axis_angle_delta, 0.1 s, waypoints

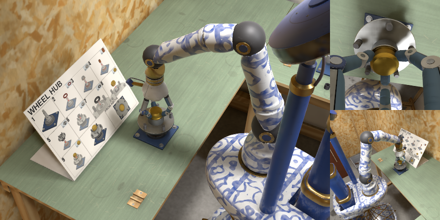R 432 126 963, 0 0 -100, -11 -99 0, 40, tips 0 -28 145, 23 13 144, -24 15 145. Base. Camera -353 988 2203, 45 -52 -73, -76 -65 0

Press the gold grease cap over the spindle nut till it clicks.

rotation: 0.74 -0.67 -0.05 0.5; gripper: 4.0; thumb: 0.0 -0.1 0.0; index: 0.1 0.0 0.0; middle: -0.1 0.0 0.0
base: 0.1 0.0 0.0
